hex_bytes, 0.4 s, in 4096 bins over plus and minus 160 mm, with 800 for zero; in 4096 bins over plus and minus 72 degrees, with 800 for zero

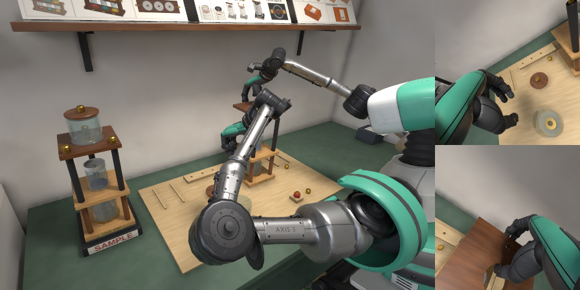R 150 320 986, 1 100 -1, -53 2 85, 47, tips 15 16 125, 24 78 125, 7 78 125, -10 43 56, -22 41 51. L 72 377 657, 0 100 0, 67 0 -74, 27, tips 15 -26 125, 24 -68 126, 6 -68 126, -10 -40 66, -21 -39 59. Base. Camera 660, 1 46 89, 100 -2 0

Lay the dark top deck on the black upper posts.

80A7FC860800800800A7F800800800800800800800800800800800800800800800800800800800800800B7A800800800800800800800800800800800800800800800800800800
